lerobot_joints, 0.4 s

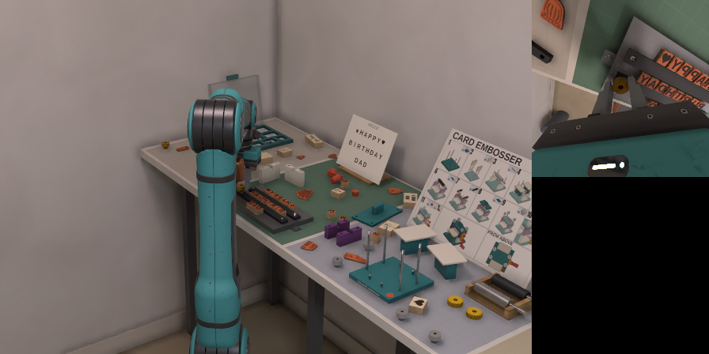R joints -30 -3 115 0 68 -168, 529 269 848, 0 0 -100, 31 -95 0, 27. Camera -1311 -1061 1904, 75 51 -41, 56 -83 0
{"j1.pos": -29.8, "j2.pos": -3.2, "j3.pos": 115.1, "j4.pos": 0.1, "j5.pos": 68.0, "j6.pos": -168.0, "grip.pos": 25}

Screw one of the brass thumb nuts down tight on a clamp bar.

{"j1.pos": -29.8, "j2.pos": -3.2, "j3.pos": 115.0, "j4.pos": 0.1, "j5.pos": 68.2, "j6.pos": -157.0, "grip.pos": 0}
